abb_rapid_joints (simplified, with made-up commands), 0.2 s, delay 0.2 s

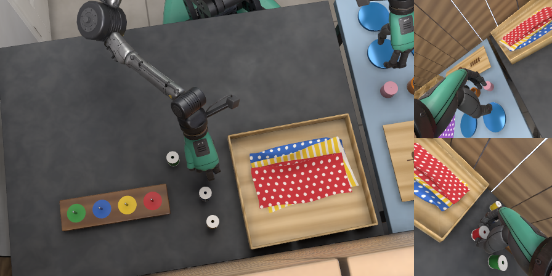R joints 32 50 -18 100 37 -73 31, 573 -356 46, 0 1 -100, 98 -18 0, 24, tips 15 26 124, 24 64 125, 7 67 125, -10 41 58, -21 40 53. L joints 65 53 -53 114 50 -78 42, 541 173 124, -1 0 -100, -99 17 1, 46, tips 15 -16 124, 24 -77 125, 6 -77 125, -10 -40 66, -21 -39 59. Torso joints 220. Base. Camera 793 -482 1327, -21 12 -97, 46 89 1
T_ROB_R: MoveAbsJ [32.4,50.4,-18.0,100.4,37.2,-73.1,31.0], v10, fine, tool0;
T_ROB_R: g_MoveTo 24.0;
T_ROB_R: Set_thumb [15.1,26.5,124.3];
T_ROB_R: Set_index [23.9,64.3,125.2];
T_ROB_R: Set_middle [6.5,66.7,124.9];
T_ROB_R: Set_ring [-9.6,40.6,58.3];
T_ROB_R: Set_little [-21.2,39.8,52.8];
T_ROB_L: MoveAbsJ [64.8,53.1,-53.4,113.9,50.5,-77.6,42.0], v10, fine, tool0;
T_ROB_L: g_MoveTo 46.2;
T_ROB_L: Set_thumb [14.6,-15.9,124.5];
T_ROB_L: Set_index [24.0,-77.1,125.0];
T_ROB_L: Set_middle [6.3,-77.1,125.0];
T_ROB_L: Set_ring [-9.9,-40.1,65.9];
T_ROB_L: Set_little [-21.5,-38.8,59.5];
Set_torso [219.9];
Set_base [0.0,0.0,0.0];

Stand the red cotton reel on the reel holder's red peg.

T_ROB_R: MoveAbsJ [38.2,52.1,-16.0,100.6,40.5,-80.0,29.6], v150, fine, tool0;
T_ROB_R: g_MoveTo 9.3;
T_ROB_R: Set_thumb [17.1,45.5,118.3];
T_ROB_R: Set_index [22.9,54.4,122.2];
T_ROB_R: Set_middle [6.3,57.7,121.9];
T_ROB_R: Set_ring [-10.6,41.8,55.8];
T_ROB_R: Set_little [-21.1,40.6,51.5];
T_ROB_L: MoveAbsJ [64.8,53.0,-53.4,113.8,50.4,-77.6,42.0], v10, fine, tool0;
T_ROB_L: g_MoveTo 46.3;
T_ROB_L: Set_thumb [14.7,-15.8,124.5];
T_ROB_L: Set_ring [-10.3,-40.3,65.6];
T_ROB_L: Set_little [-20.9,-38.9,59.2];
